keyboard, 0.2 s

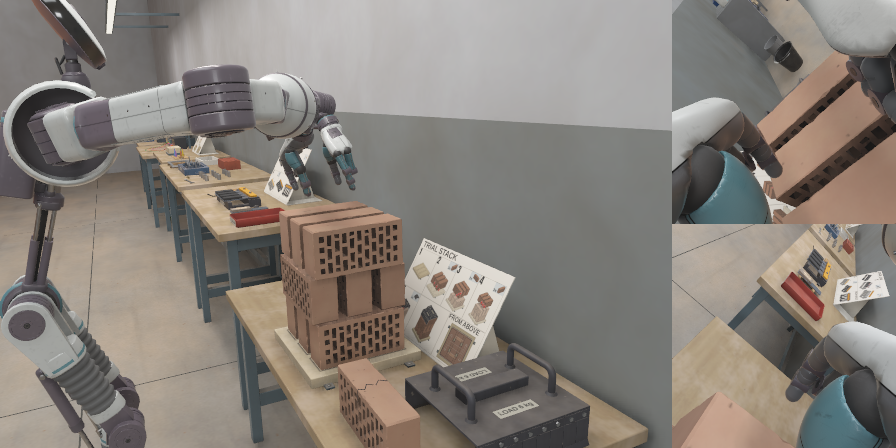R -115 273 1499, 19 98 8, -39 0 92, 52, tips 21 8 153, 22 107 154, 8 54 93. L 12 272 1550, 19 98 8, -40 0 92, 52, tips 21 -8 153, 22 -107 155, 9 -54 93. Base. Camera 752, -1 25 97, 100 5 0

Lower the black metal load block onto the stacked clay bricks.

R> r1 x1 L> r1 x1
